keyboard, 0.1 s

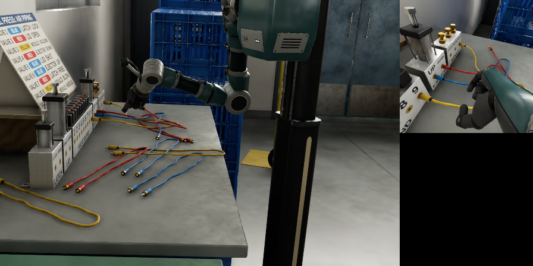R -261 413 1646, -50 87 -5, -4 3 100, 17, tips 17 24 107, 17 68 108, 6 44 74, -10 40 66, -21 39 59. Base. Camera 492, 1 28 96, 100 -5 0

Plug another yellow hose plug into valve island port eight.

> d5 f2 s28
